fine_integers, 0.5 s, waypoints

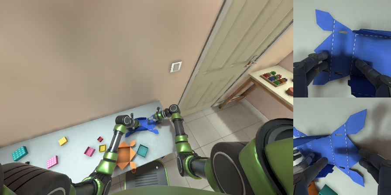R 459 -101 45, 0 41 -91, -1 -91 -41, 65, tips 0 -39 145, 12 43 147, -12 44 147. L 444 70 23, 16 11 -98, 1 -99 -11, 59, tips 0 37 145, 12 -38 147, -12 -38 147. Base. Camera 102 -10 903, 59 -6 -81, -11 -99 0
45920,-10056,4536,-27166,114,-7,6506,0,-3897,14545,1151,4277,14709,-1151,4361,14681,44364,7036,2288,-30248,8,-2450,5852,0,3732,14530,1151,-3850,14661,-1152,-3812,14667,0,0,0

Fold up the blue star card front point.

45961,-7383,8100,-28047,109,-7,5417,0,-3927,14545,1151,3266,14608,-1152,3107,14578,44231,7231,1361,-29986,-46,-2364,6526,0,4468,14706,1152,-3880,14658,-1151,-3779,14663,-4,15,2
